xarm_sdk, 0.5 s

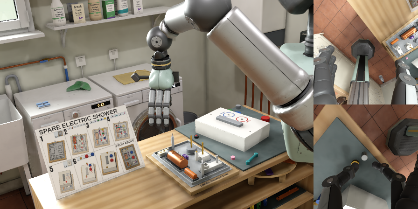R -23 -665 80, 0 5 -100, -14 99 5, 28, tips 0 -24 145, 23 102 129, 0 22 147, -23 101 131. L 484 -28 438, 0 0 -100, 0 -100 0, 126, tips 0 76 145, 23 -74 147, 0 -74 147, -23 -74 147. Base. Camera 232 1002 903, 24 -89 -38, -97 -23 -6
right.set_servo_cartesian([-23.2, -665.4, 80.4, 177.1, 0.3, -171.8])
right.set_gripper_position(186)
right.move_thumb(0.0, -23.7, 144.8)
right.move_index(23.0, 102.2, 129.3)
right.move_middle(0.0, 21.6, 146.5)
right.move_ring(-23.0, 100.7, 130.9)
left.set_servo_cartesian([483.6, -27.8, 438.5, -179.9, 0.1, 0.0])
left.set_gripper_position(850)
left.move_thumb(0.0, 75.8, 144.9)
left.move_index(23.0, -74.1, 146.5)
left.move_middle(0.0, -74.1, 146.5)
left.move_ring(-23.0, -74.1, 146.5)
base.move(0.0, 0.0, 0.0)

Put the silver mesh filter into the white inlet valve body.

right.set_servo_cartesian([-25.3, -667.2, 69.3, 177.3, 0.1, -171.8])
right.set_gripper_position(187)
right.move_thumb(0.0, -24.1, 145.3)
right.move_index(23.0, 103.0, 129.5)
right.move_middle(0.0, 21.8, 147.1)
right.move_ring(-23.0, 103.7, 128.0)
left.set_servo_cartesian([484.3, -27.8, 438.2, -179.9, 0.1, 0.0])
base.move(0.1, 0.0, 0.0)
